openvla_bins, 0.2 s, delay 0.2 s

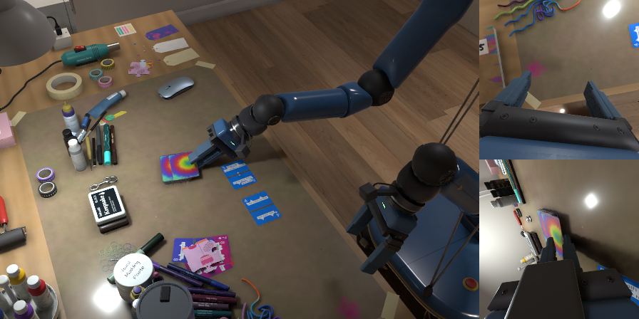R -108 2 1300, -80 55 26, 55 48 68, 16. L 240 173 1015, -46 74 49, -9 -59 80, 94. Camera 944, -1 -71 -71

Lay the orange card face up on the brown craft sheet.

128 128 128 128 128 128 0 128 128 128 128 128 128 255
